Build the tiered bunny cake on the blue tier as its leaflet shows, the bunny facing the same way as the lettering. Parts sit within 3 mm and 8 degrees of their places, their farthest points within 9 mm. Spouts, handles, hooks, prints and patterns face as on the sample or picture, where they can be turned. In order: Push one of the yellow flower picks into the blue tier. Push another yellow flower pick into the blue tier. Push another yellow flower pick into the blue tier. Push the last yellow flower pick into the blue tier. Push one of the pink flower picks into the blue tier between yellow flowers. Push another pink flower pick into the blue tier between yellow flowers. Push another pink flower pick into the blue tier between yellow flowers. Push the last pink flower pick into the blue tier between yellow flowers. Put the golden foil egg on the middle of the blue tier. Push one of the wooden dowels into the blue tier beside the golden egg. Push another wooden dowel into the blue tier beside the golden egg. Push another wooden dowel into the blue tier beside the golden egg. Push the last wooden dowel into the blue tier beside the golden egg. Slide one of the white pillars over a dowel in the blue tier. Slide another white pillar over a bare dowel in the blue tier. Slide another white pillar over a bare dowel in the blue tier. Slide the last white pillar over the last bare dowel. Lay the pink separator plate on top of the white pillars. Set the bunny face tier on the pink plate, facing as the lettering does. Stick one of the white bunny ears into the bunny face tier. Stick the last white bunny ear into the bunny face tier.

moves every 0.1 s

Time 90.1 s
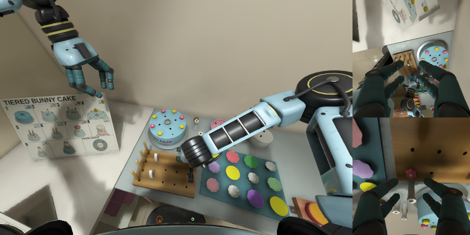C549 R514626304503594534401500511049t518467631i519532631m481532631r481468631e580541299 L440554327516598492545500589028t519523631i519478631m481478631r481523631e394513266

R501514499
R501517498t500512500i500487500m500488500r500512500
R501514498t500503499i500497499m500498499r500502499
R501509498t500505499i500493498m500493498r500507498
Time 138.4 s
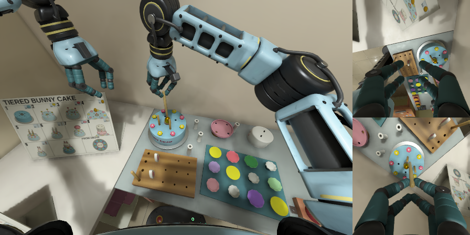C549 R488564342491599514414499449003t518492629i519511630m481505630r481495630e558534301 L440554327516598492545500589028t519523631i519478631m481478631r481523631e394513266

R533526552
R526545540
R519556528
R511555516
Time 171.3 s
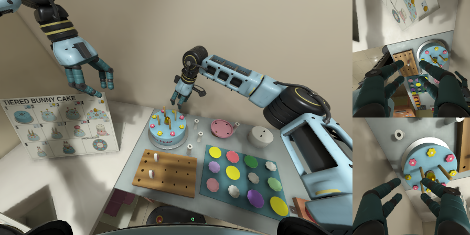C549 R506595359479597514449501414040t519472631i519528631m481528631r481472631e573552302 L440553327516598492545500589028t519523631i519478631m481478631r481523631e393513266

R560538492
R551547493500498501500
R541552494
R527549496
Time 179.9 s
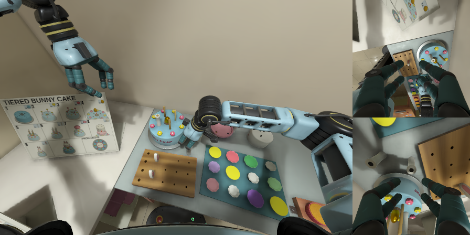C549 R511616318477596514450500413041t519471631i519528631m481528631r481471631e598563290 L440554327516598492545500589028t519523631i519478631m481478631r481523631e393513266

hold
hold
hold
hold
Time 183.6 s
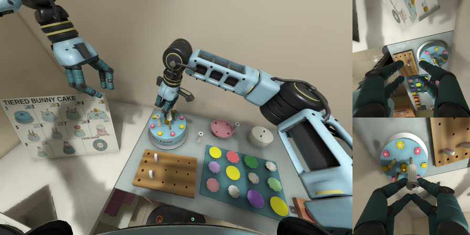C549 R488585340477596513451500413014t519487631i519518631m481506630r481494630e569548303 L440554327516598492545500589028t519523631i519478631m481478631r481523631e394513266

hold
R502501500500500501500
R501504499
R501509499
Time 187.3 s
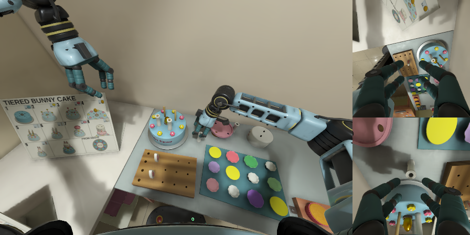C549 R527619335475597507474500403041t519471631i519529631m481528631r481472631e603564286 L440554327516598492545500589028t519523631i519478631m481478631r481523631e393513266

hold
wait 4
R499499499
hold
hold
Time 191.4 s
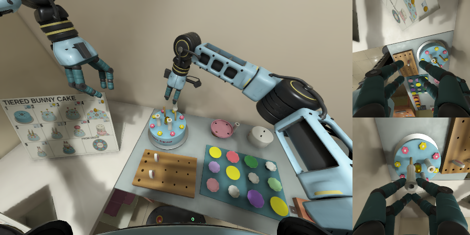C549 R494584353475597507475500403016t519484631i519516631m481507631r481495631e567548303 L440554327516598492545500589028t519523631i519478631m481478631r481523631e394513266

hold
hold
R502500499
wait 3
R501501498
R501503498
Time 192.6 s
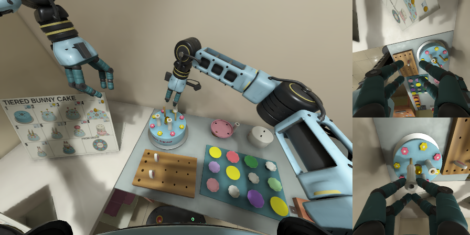C549 R494587353474596507475500403016t519484631i519516631m481507631r481495631e568550303 L440554327516598492545500589028t519523631i519478631m481478631r481523631e394513266

R501524499
R501532499
R501537499
R501537499
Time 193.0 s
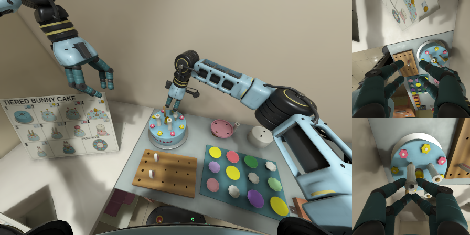C549 R494598353474596507475500403016t519484631i519516631m481507631r481495631e568554303 L440554327516598492545500589028t519523631i519478631m481478631r481523631e394513266

R501530499
R501521498
R501512498
hold
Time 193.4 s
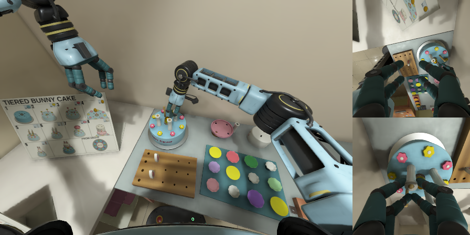C549 R494605353474596507475500403016t519484631i519516631m481507631r481495631e569558302 L440554327516598492545500589028t519523631i519478631m481478631r481523631e394513266

hold
hold
R501500499500501500500t500503499i500495498m500496498r500504498
Rt500501500i500498500m500499500r500501500
Rt500499500i500501500m500501500r500499500
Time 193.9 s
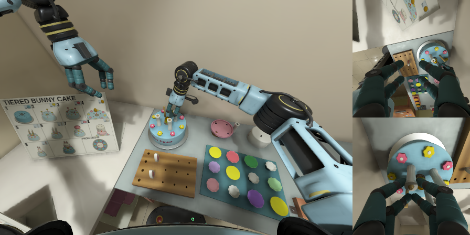C549 R495606353474596507474500403017t519484631i519516631m481508631r481494631e569558302 L440554327516598492545500589028t519523631i519478631m481478631r481523631e394513266

R501498499t500497500i500503500m500503500r500497500
R501489499t500495500i500505500m500505500r500495500
R502480499t500485500i500515500m500519500r500479500
R510476499500502500500t500489500i500511500m500518500r500480500
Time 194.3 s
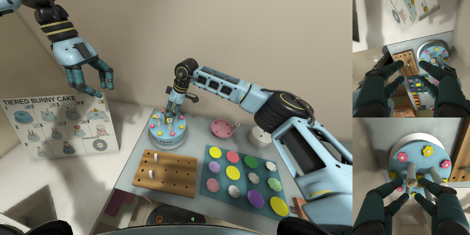C549 R495603353474596507474500403029t519477631i519522631m481514631r481487631e569557302 L440554327516598492545500589028t519523631i519478631m481478631r481523631e394513266

R521479498501506500500t500494500i500506500
R539487498501513500500
R554494498502518500500t500501500m500503500r500497500
R566501498502522500500
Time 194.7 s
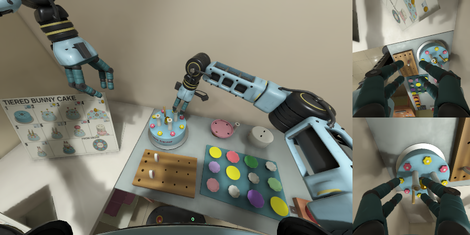C549 R507598353476596512461502408041t519471631i519528631m481528631r481472631e578555300 L440554327516598492545500589028t519523631i519478631m481478631r481523631e394513266

R571506497502524500500
R573509497502525500500
R573511497502525501500
R572513497503525502500
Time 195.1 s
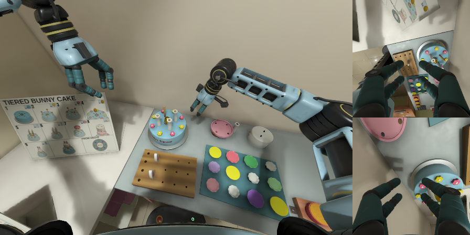C549 R529601353479596521438504422041t519471631i519528631m481528631r481472631e596556292 L440554327516598492545500589028t519523631i519478631m481478631r481523631e393513266

R572514497503525502500e545502463
R572515497503525503500
R572516497504524503500
R572518497504524504500
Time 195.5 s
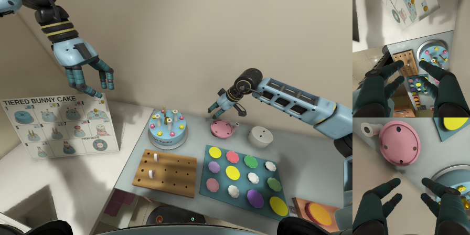C549 R552606353483594530419504442041t519471631i519528631m481528631r481472631e610558279 L440554327516598492545500589028t519523631i519478631m481478631r481523631e393513266

R572520497504524504500
R571522498504524504500
R567524498504522504500
R554524498504518504500
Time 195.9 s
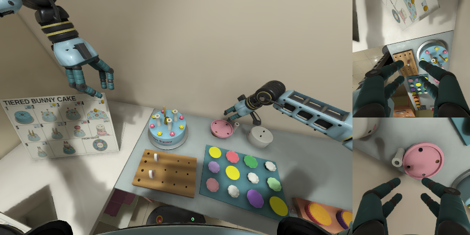C549 R575613353487592538406501465041t519471631i519528631m481528631r481472631e619559266 L440554327516598492545500589028t519523631i519478631m481478631r481523631e393513266

R539523498503513503500
R522516498
hold
hold
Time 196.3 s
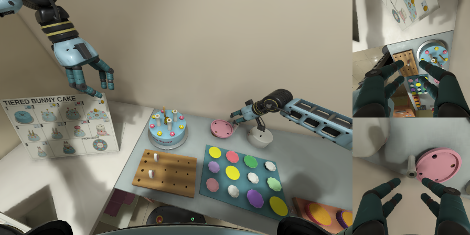C549 R582619352488590541404500473041t519471631i519528631m481528631r481472631e621559261 L440554327516598492545500589028t519523631i519478631m481478631r481523631e393513266

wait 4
R499499499
R498499499
hold
hold
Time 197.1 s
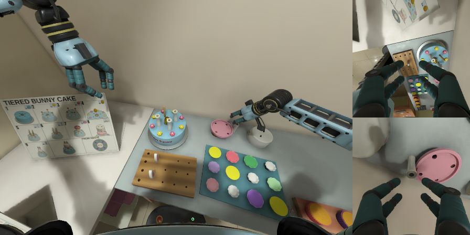C549 R582619352488591541404500473041t519471631i519528631m481528631r481472631e621559261 L440554327516598492545500589028t519523631i519478631m481478631r481523631e393513266

hold
hold
R499507500t500505500i500494500m500495500r500505500
R499514500
R499520499500501500500t500505500m500495500r500505500
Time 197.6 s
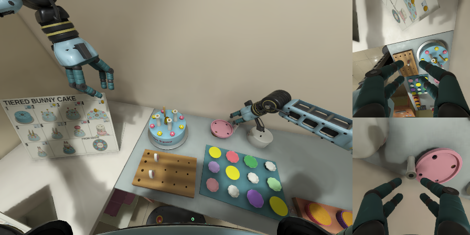C549 R582620353488591541404500473034t519475631i519525631m481525631r481475631e621560261 L440554327516598492545500589028t519523631i519478631m481478631r481523631e393513266

R500520499t500505500i500494500m500495500r500505500
R499516499t500505500i500494500m500495500r500505500
R499512499t500505500i500494500m500495500r500505500
Rt500505500i500494500m500495500r500505500
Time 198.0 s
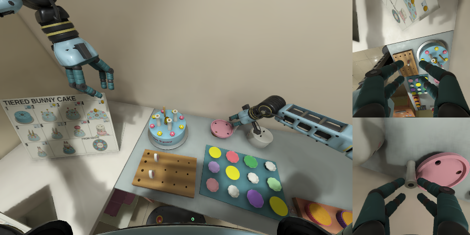C549 R582626353489591541404500474021t519481631i519518631m481520631r481481631e620561262 L440554327516598492545500589028t519523631i519478631m481478631r481523631e393513266

Rt500505500i500494500m500495500r500505500
Rt500505500i500494500m500495500r500505500
R500500499t500499500i500500499m500495500r500505500
Ri500500499m500495500r500505500
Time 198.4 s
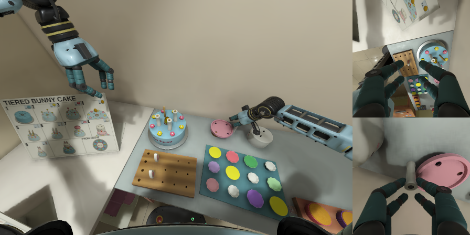C549 R582627353489591541404500474016t519483632i519516632m481514631r481486631e620562262 L440554327516598492545500589028t519523631i519478631m481478631r481523631e393513266

R500498499m500495500r500505500
R500487499m500495500r500505500
R500473499t500501500m500495500r500505500
R498455499m500495500r500505500
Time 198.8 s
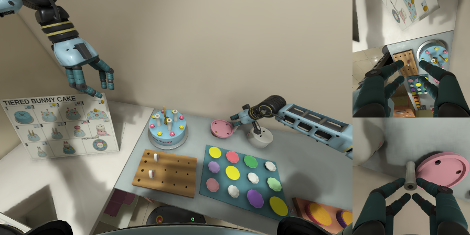C549 R582624352489591541404500474018t519482631i519516631m481508631r481492631e621561261 L440554327516598492545500589028t519523631i519478631m481478631r481523631e393513266

R496441499t500502499i500498499m500499499r500502499
R491433500t500505498i500493498m500495497r500506497e501482503
R486430500t500508497i500488496m500490495r500510494e498483508
R478430501t500508497i500486495m500488494r500512494
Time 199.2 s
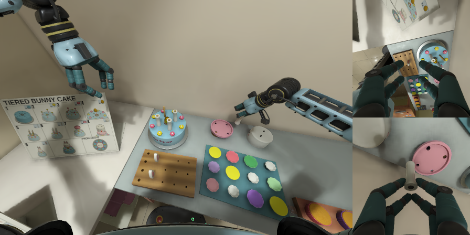C549 R580605353489590541404500474014t519484630i519515631m481507630r481494630e621556262 L440554327516598492545500589028t519523631i519478631m481478631r481523631e393513266

R470433502
R461438503
R453444504i500488495
R445452504
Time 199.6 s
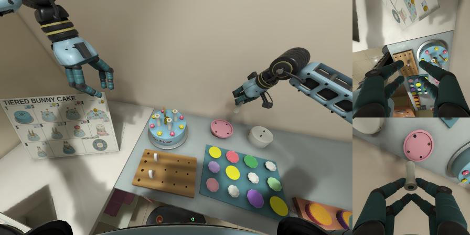C549 R569584354489591541404500474014t519484630i519514631m481506630r481495630e617552270 L440553327516598492545500589028t519523631i519478631m481478631r481523631e393513266

R440460505
R435468505
R431475506
R429483506e456486540
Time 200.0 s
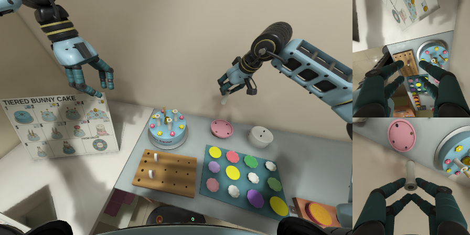C549 R549573356489591541404500474014t519484630i519514631m481506630r481495630e607548283 L440554327516598492545500589028t519523631i519478631m481478631r481523631e393513266

R428489506e453486537
R427495506
R427499505
R427504505
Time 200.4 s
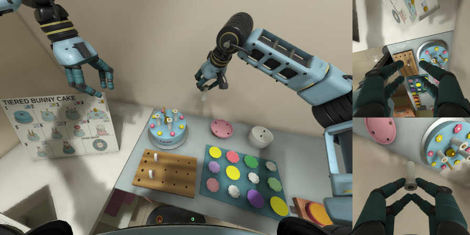C549 R526570358489591540403500474014t519484630i519514631m481506630r481495630e592544294 L440553327516598492545500589028t519523631i519478631m481478631r481523631e394513266

R428508505
R429512506
R430516506
R432520506
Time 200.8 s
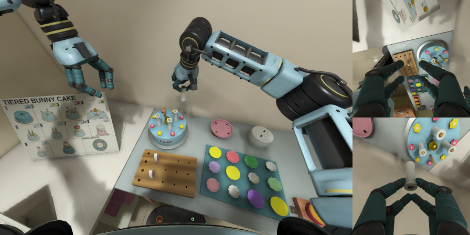C549 R503574361489591540403500474014t519484630i519514631m481506630r481495630e573543301 L440553327516598492545500589028t519523631i519478631m481478631r481523631e394513266

R436524505
R449525504
R464524502
R481517501
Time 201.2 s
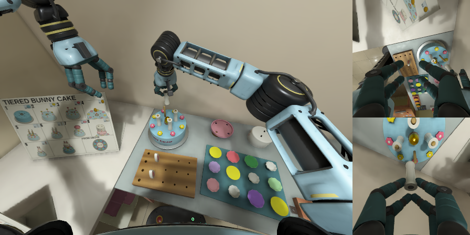C549 R485581362490591540403501474014t519484630i519514631m481506630r481495630e557545303 L440554327516598492545500589028t519523631i519478631m481478631r481523631e394513266

R492509500
hold
hold
hold
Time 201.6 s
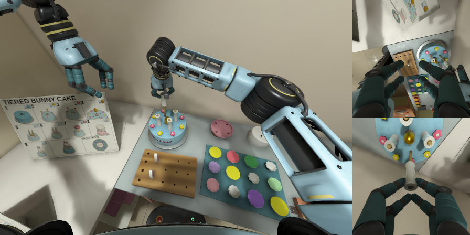C549 R483584363489591541404500474014t519484630i519514631m481506630r481495630e555546303 L440553327516598492545500589028t519523631i519478631m481478631r481523631e394513266

hold
hold
R502499499
R503499499
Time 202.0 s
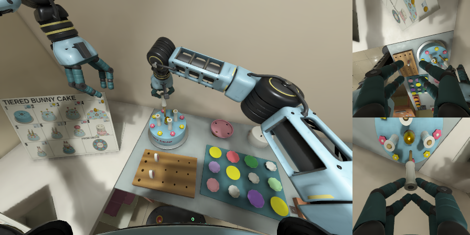C549 R483584363489591541404500474014t519484630i519514631m481506630r481495630e555546303 L440553327516598492545500589028t519523631i519478631m481478631r481523631e394513266

hold
hold
hold
R502502499500500501500
R501504500500500502500
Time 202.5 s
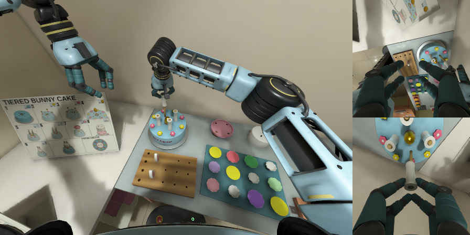C549 R483584363488591541404500474014t519484630i519514631m481506630r481495630e556546303 L440553327516598492545500589028t519523631i519478631m481478631r481523631e394513266

hold
R501502500500500502500
R502505499
R502509498
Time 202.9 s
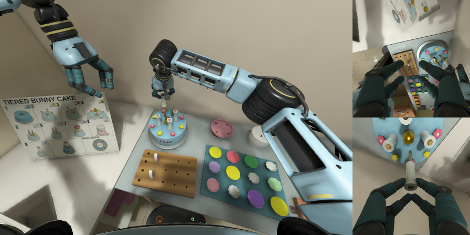C549 R483585363487590541404498474014t519484630i519514631m481506630r481495630e556547303 L440553327516598492545500589028t519523631i519478631m481478631r481523631e394513266

R501513498
R501516499
R501524499
R501532499
